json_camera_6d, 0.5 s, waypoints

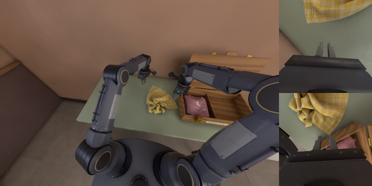R 253 22 636, 0 62 79, 60 -63 49, 26. L 38 -94 826, 0 62 79, -63 61 -48, 15. Base. Camera 651, 0 -62 -79
{"right": {"position": [0.253, 0.022, 0.636], "rotation": [-0.798, -0.474, 0.373, 0.603, -0.628, 0.492], "gripper": 0.026}, "left": {"position": [0.038, -0.094, 0.826], "rotation": [0.776, 0.497, -0.388, -0.630, 0.609, -0.481], "gripper": 0.015}, "base": [0.000, 0.000, 0.000]}

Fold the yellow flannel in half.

{"right": {"position": [0.253, 0.022, 0.636], "rotation": [-0.798, -0.474, 0.373, 0.603, -0.628, 0.492], "gripper": 0.026}, "left": {"position": [0.108, -0.079, 0.827], "rotation": [0.818, 0.456, -0.351, -0.575, 0.641, -0.509], "gripper": 0.042}, "base": [0.000, 0.000, 0.000]}
